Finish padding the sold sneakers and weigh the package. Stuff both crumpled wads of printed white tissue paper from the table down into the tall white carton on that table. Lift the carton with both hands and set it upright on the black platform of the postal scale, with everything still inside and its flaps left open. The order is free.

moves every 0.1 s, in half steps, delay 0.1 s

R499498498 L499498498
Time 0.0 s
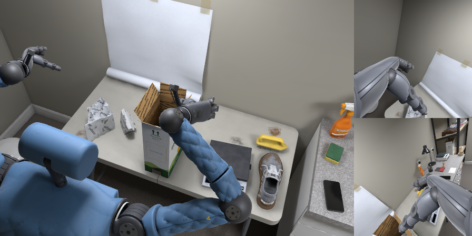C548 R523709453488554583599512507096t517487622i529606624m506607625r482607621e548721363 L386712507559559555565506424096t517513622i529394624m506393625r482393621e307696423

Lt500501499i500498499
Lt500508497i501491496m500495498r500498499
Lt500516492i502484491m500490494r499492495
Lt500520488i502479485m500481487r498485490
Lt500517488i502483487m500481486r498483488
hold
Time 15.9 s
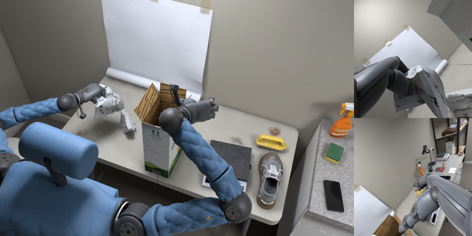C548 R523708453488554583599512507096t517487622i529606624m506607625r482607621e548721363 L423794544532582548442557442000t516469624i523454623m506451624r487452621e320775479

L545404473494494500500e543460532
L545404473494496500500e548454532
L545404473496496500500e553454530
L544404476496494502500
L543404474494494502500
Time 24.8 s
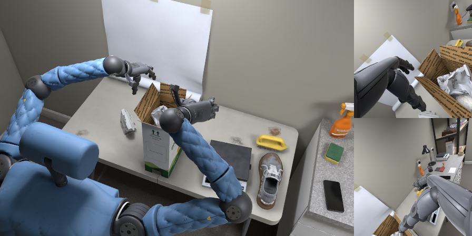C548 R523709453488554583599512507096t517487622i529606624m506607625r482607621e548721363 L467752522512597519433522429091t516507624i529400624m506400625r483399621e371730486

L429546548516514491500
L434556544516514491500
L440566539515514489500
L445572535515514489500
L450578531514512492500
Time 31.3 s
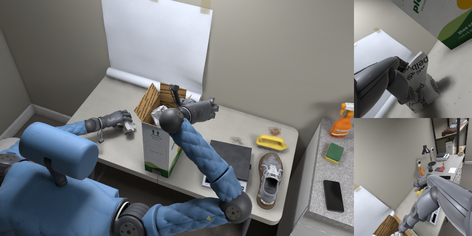C548 R523708453488554583599512507096t517487622i529606624m506607625r482607621e548721363 L443855553544577546426560470037t517485624i526431625m506433625r486434621e351804477

Lt500489500i499506500m500506500r500505500
Lt500488500i500504500
Lt500494500m500501500r500503500
Lt501486496i499512497m500506498r501507500
Lt503474490i498520493m500511496r501509500
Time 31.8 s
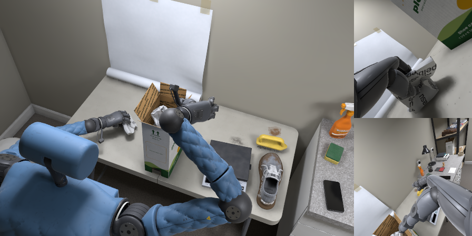C548 R523708453488554583599512507096t517487622i529606624m506607625r482607621e548721363 L443855553544577546426560470014t517471624i525440625m506440625r486441621e351804477

Lt503472488i498520492m500512495
Lt502482493i499512495m500507498r500505499
Lt501487495i499510496m500504499r500503499
Lt500492498i499508498m500502500r500503500
Lt500495499i499507499m500502500r500503500
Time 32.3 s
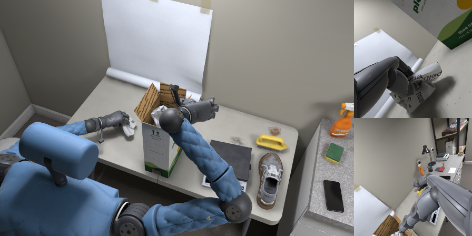C548 R523708453488554583599512507096t517487622i529606624m506607625r482607621e548721363 L443855553544577546426560470000t518463621i524447624m506448623r487450621e351804477

Lt500498500i500505499
Lt500498500m500502500
L497494499t500499500i500503499
L497488499t499500500i500502500
L499476498
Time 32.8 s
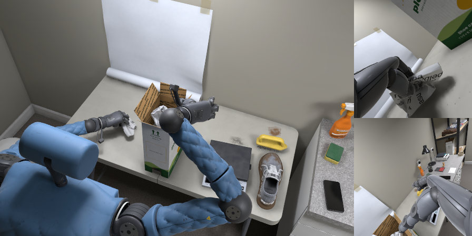C548 R523708453488554583599512507096t517487622i529606624m506607625r482607621e548721363 L443855553544577546426560470000t517465623i524449624m506449624r487452621e350803477

L499462498m500500501
L499446498t500500501
L498430496
L504416494501504502500
L507408491499506503500t500499500i500502500m500501500
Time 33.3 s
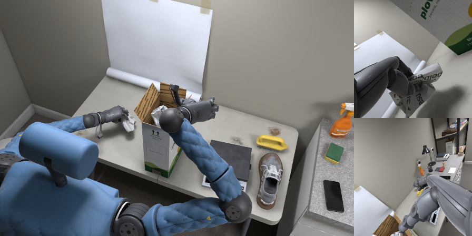C548 R523708453488554583599512507096t517487622i529606624m506607625r482607621e548721363 L443841553543577546425560470000t517466624i524450624m506449625r487452621e344794481

L509400490499506503500m500502500
L512396487500508504500t500498499
L513394484500510506500t500497499i500502499
L513392484500512504500m500502499
L515392483500512504500
